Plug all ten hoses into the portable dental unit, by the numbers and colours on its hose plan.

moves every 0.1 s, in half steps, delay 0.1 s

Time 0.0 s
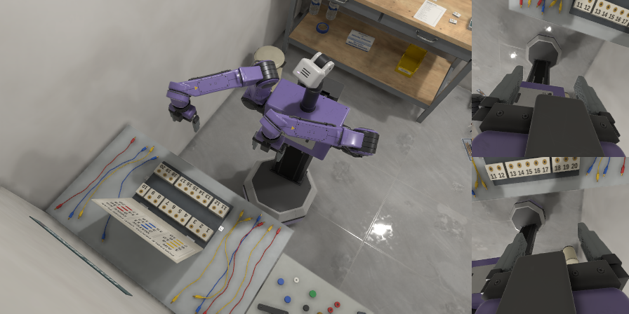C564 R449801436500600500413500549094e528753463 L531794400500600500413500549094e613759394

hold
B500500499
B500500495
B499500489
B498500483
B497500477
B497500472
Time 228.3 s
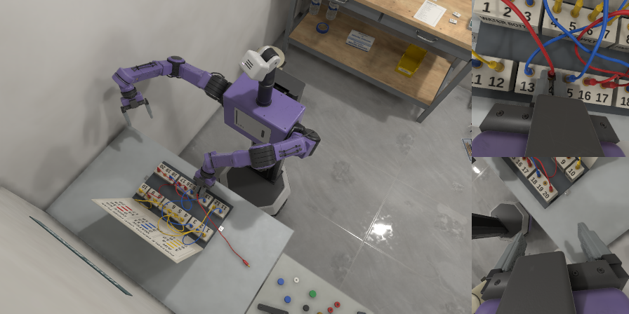C564 R389842466521586454410499457094e424838546 L457893391468582452417500555012e525786393

L500516500503500497500e499514487
L501526499504500496500e498526477
L500532497507500496500e499536469
L500536497e500538467
L500532497509500495500
hold
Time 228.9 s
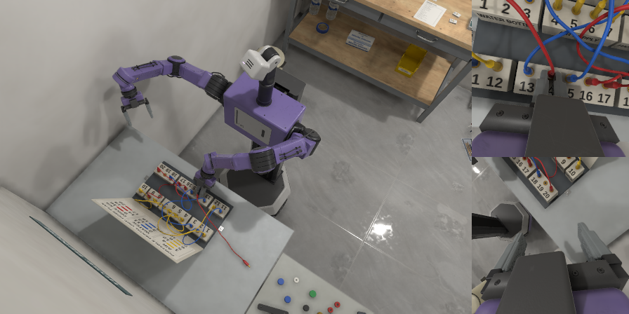C564 R389842466521586453410498457094e424838546 L457894391468582452417500555012e525789390

hold
L500526497506500495500
L500516497503500497500
L499506499500500500500
L500500500
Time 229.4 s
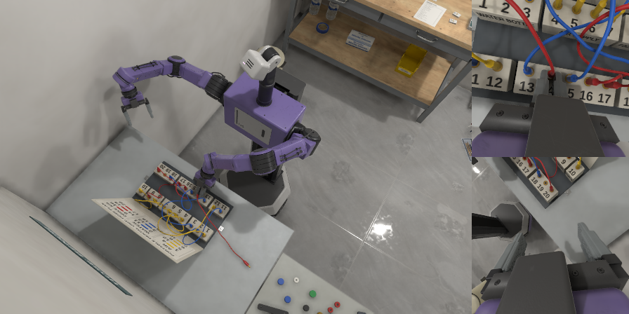C564 R389842466521586453410499457094e424838546 L457895391468582453417500555012e526790388

L500496500500500500510
hold
L500496500
L500498500
hold
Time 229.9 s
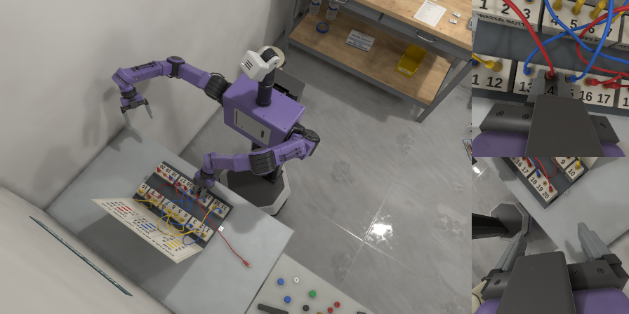C564 R389842465521586454410499457094e424838546 L456894391468582452417500555022e526789389

hold
hold
hold
hold
L512468516499500499500
L522434531497502497500e526454508
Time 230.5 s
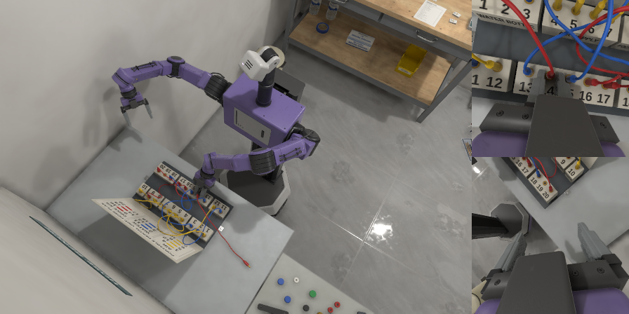C564 R389842465521586454410499457094e424838546 L456894391468582453417500555022e526789389

L530392545496504493500e545428514
L537370544495510486500e559422512
L549370512489520470500e569430499
L562384471481532449500e573448483
L575420422478542434500e570474461
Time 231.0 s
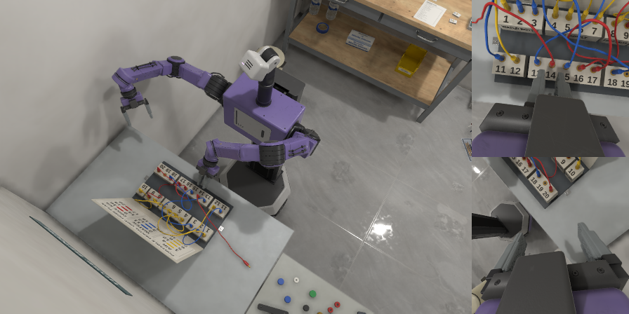C564 R389842466521586454410499457094e424838546 L462876397471583452419506559022e534778391

L584452387477550421533e561496448
L588482362480552415500e554514441
L590498349485552414500e547526439
L590508346490552415500e544534439
L589512345493552415500e543538440
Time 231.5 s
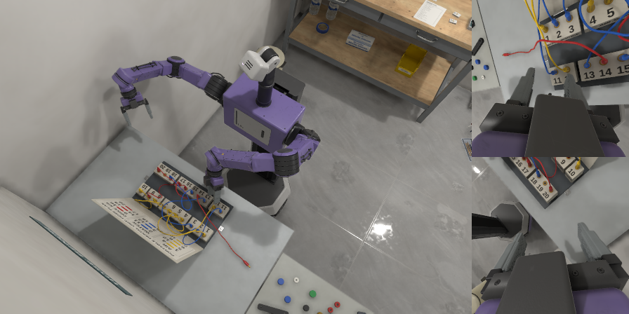C564 R389842465521586454410499457094e424838546 L477866378496584445454547576055e546776382

L589514345499552415500e540544443
L589516345504550415500e540548445
L590518346509548417500e538550450
L590522346514548417500e535554452
L587530349518548419500e528560456
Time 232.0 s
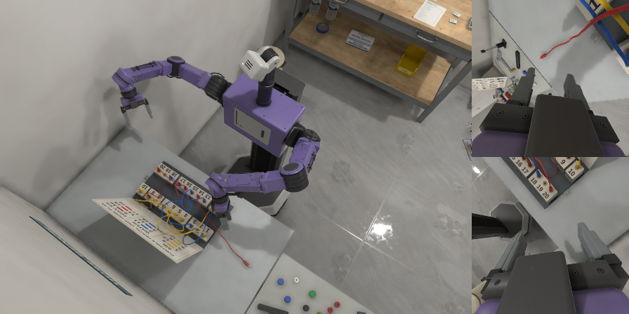C564 R389842465521586454410499457094e424838546 L493868348522579442512556582055e554784370

L584542354523548418500e516570458
L576564369526546418500e499582463
L565584387525544421500e480592469
L548598419523536430500e466594480
L531596448520528444500
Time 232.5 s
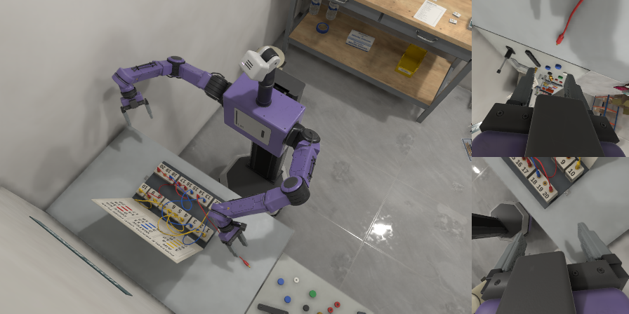C564 R389842465521586454410499457094e424838546 L509879320546568443563519575055e557798363

L517572474513518464500
hold
hold
hold
hold
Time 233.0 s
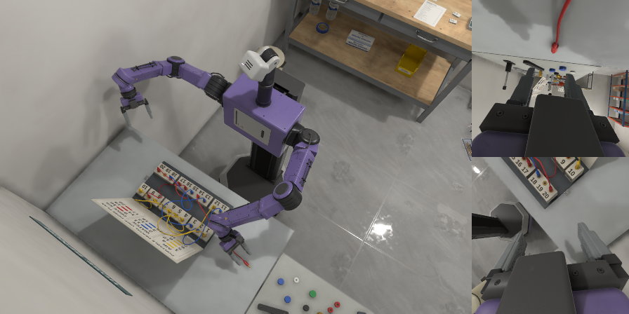C564 R389842465521586454410499457094e424838546 L512890315554562443572500569055e551809361

hold
L507520493500498500467
L513538488
L518556484500496500500
L516562485500496500500
L510558491e490542498
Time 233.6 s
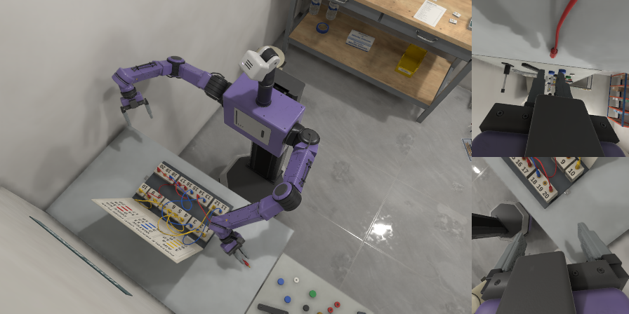C564 R389842466521586454410499457094e424838546 L514894314554562444572500570022e551812361

L506552495e494536500
L501538499e497528500
L500524500
L500512500
L500506500500500500479
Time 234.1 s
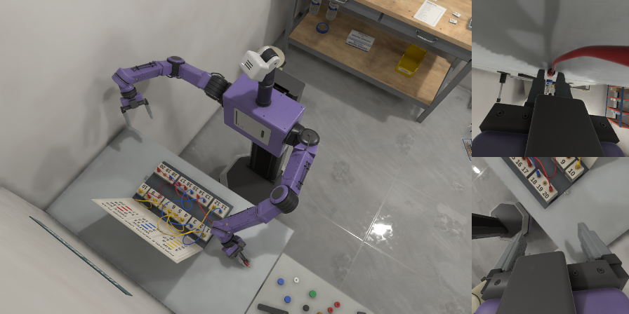C564 R389842465521586454410499457094e424838546 L515903313555562445571500571022e549818361

hold
hold
hold
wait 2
L494466508498498507500
L486430521498496515500
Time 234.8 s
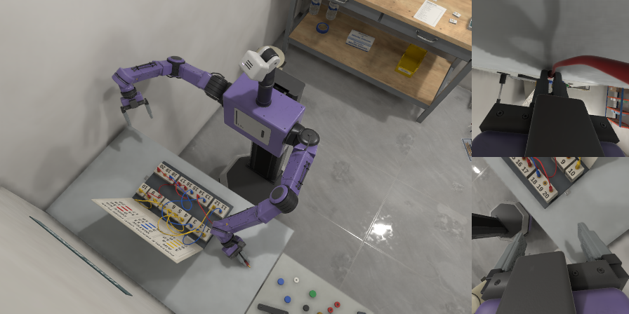C564 R389842466521586454410499457094e424838546 L515904313555562445571500571012e549819361

L469396547496494525500e534414499
L452386575497492535500e529406506
L435392601495488542500e521410514
L422404616496486549500e510416520
L414420629497484551500e499428525
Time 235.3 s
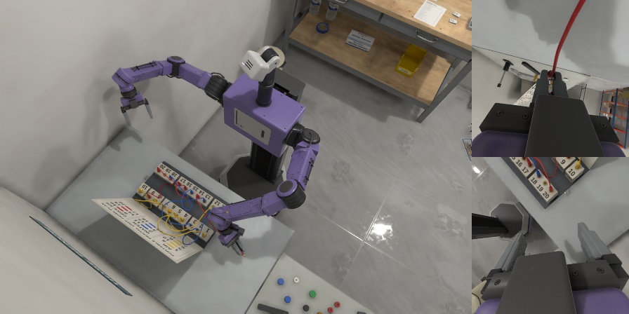C564 R389842466521586454410499457094e424838546 L507886324544571445566516573012e554805362

L409432635499484552500e491436529
L405442639500482554500e481444533
L403446641501482555500e473450535
L399452642504480555500e467456538
L396456642504478555500e461462540
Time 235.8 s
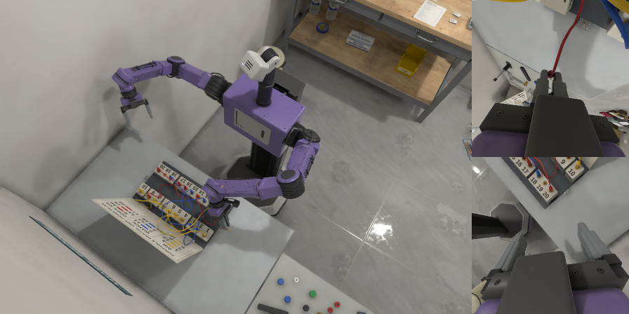C564 R389842465521586454410499457094e424838546 L491874347525581447550536579012e552792367

L392460640507478556500e455468543
L389464640510476556500e451474544
L387468637513476556500e448480547
L382472635514474557500e444488548
L378478634517474558500e441494551
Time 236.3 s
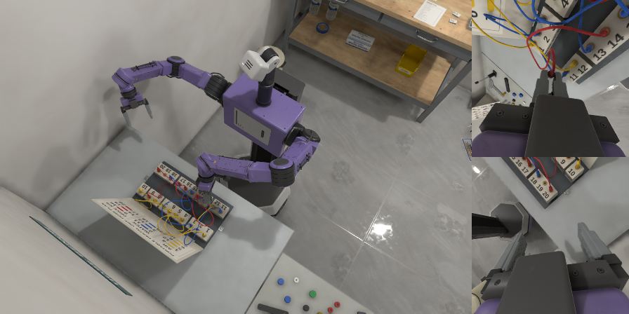C564 R389842465521586454410499457094e424838546 L469866377499588453519546587012e543785376

L374480632520472558500e436500555
L371484632522472558500e436506558
L370488631525470558500e434512562
L369494629527470557500e431520564
L366500626530470557500e431526567
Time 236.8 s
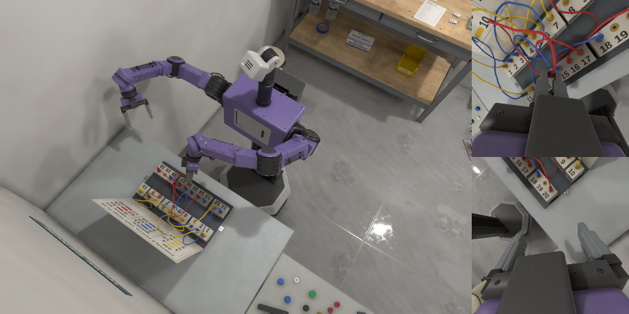C564 R389842465521586454410499457094e424838546 L444863402474589462485536592012e531785386

L365516619532472557500e431538567
L367536606532474557500e432570550
L389572571527478548500e441604521
L413604532522484537500e452626497
L439618501514490525500e467632484
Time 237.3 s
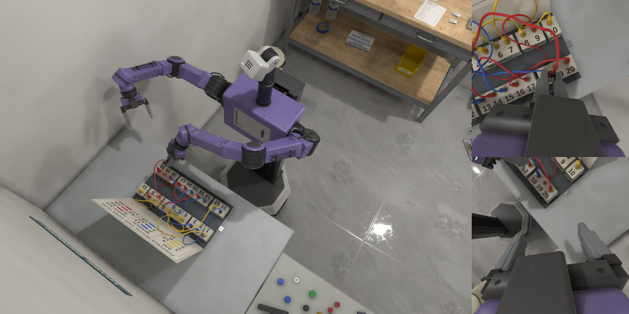C564 R389842466521586454410499457094e424838546 L420869422451582471460508591012e517795398

L457612488e478628485
L474578489504498507500e488594489
L486544494
hold
hold
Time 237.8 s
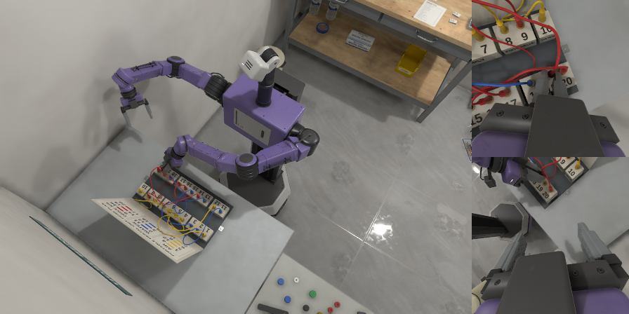C564 R389842465521586454410499457094e424838546 L413885421445579474457500590012e513816396

hold
hold
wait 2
L503514497
L503526497
L503534497e500520500
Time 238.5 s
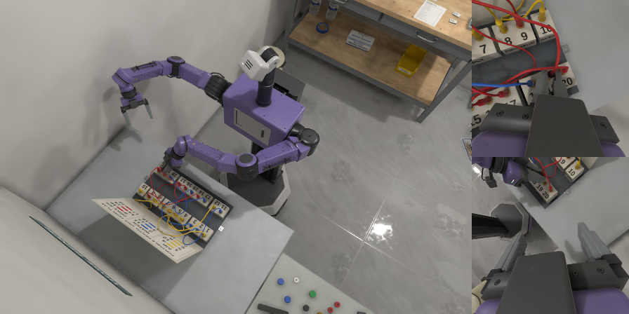C564 R389842466521586454410499457094e424838546 L413886421445579473457500590012e513817396

Re500496503 L501532499e499526496
L501528499e502534493
L500524497e502532496
Le499526499
hold
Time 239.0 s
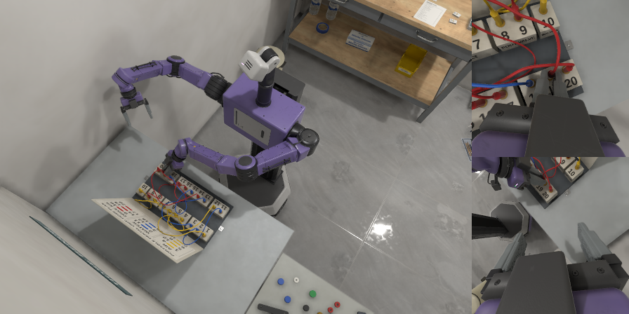C564 R389842465521586454410499457094e424837546 L413891420445579473457500590012e513822395

L500508500
hold
hold
L500516500500500497500
L499528499502500496500
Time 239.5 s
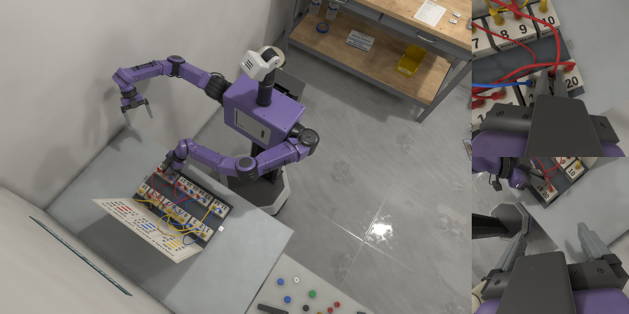C564 R389842466521586454410499457094e424838546 L413893420444579473456500590012e513823395

L500536497502500493500
L500540497503500492500
L500536497
hold
hold
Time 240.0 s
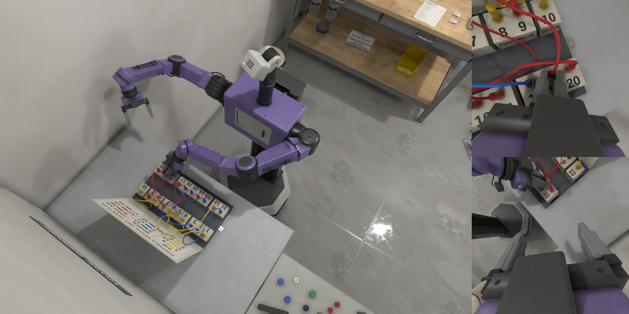C564 R390842466520586454410498457094e424838546 L413895420445579473456500590012e512825396

L500526497
L499514499503500494500
L499502499501500499500
L499496499
L499494499500500500510
hold
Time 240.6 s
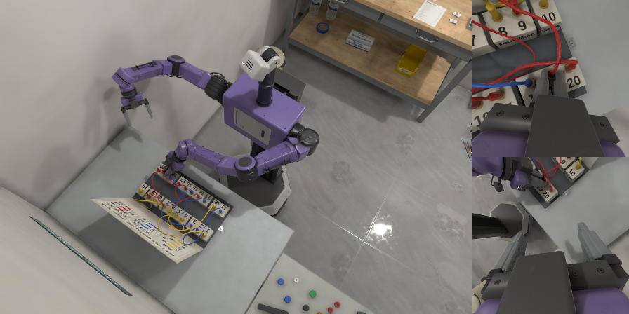C564 R389842466521586454410499457094e424838546 L413895420445579473456500590012e512824396

hold
hold
hold
L500500500
hold
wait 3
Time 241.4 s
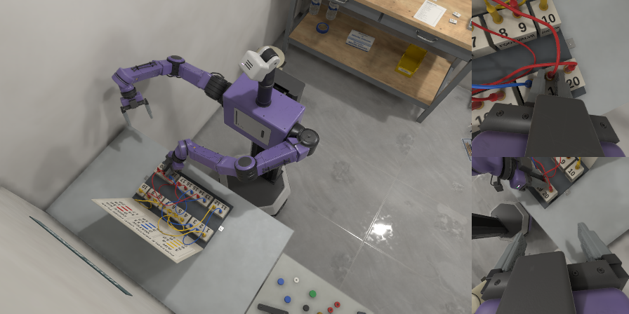C564 R389842465521586454410499457094e424838546 L413894420445579473456500590022e512823396

L519466510e511482482
L537430518e519452470
L552384525e528428459
L561360523500502500500e535410458
L573352504500506503500e553408442
L588362478500508503500e576414423
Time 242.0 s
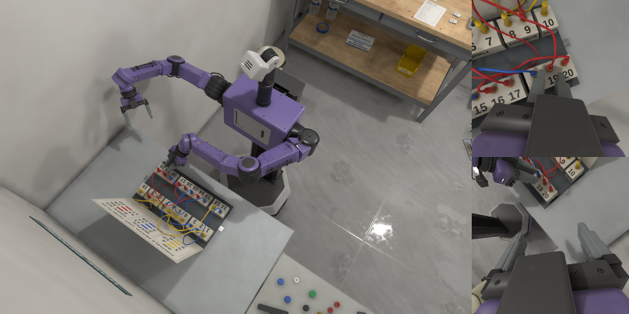C564 R389842465521586454410499457094e424837546 L419881423445579474457500590022e516815391

L603386445501510507500e604430401
L618412418502512509533e629450389
L627438399502514509500e652472385
L632454389502514509500e670492390
L633468385501514510500e685510403
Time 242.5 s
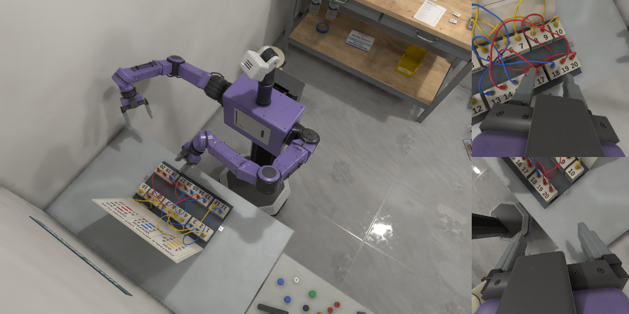C564 R389842465521586454410499457094e424838546 L438859413439576478463497593055e535802373

L633474385501512510540e695522421
L638482387500512508500e704530443
L639486388500512506500e711536466
L642490388497514503500e714542490
L643494390497514500500e710546515
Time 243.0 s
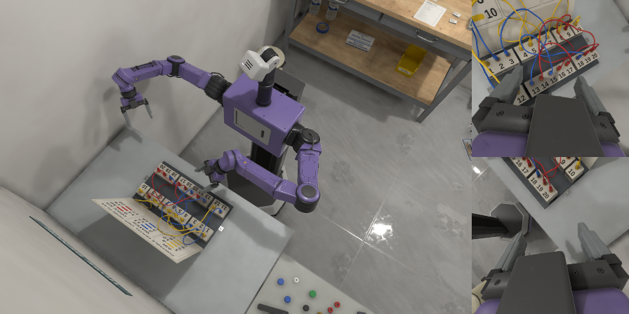C564 R389842465521586454410499457094e424837546 L464854391433573484472495596094e572805357

L646496393496514498500e708548539
L646500396496512498500e695548561
L646502399494512497500e680552577
L641504403494512497500
L629506413493512495500
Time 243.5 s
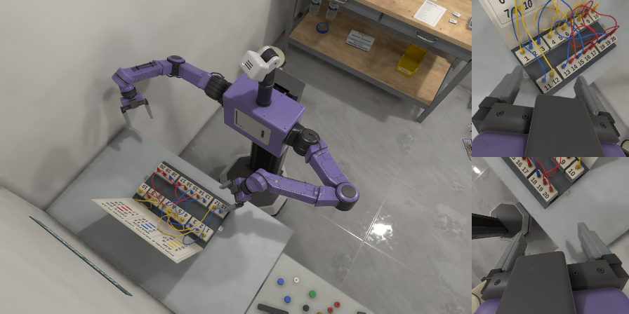C564 R389842465521586454410499457094e424838546 L488853373432572488480496598094e612815364

L611506427
L575506452496506496500
L541504474
hold
L504500496
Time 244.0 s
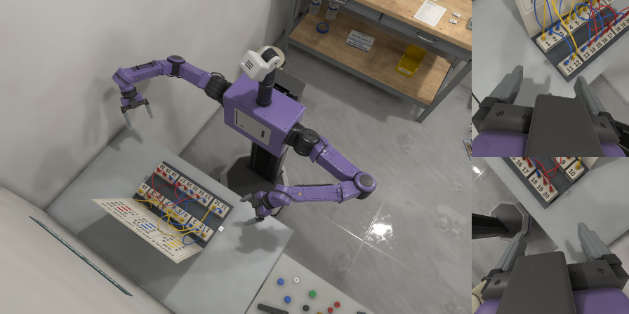C564 R389842465521586454410499457094e424837546 L510854358432573490486500599094e630821377

hold
hold
hold
hold
hold
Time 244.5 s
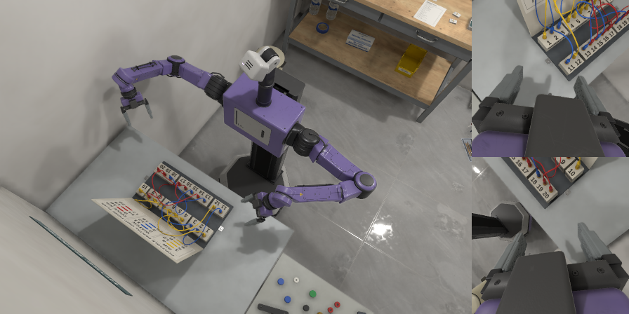C564 R389842465521586454410499457094e424838546 L511854357433574490486500599094e630821378

hold
hold
hold
hold
hold
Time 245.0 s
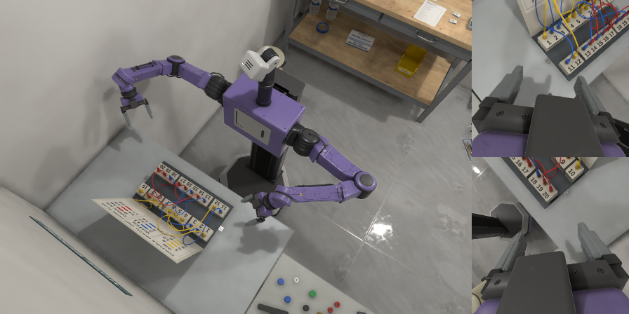C564 R389842465521586454410499457094e424838546 L511854357433574490486500599094e630821378

done
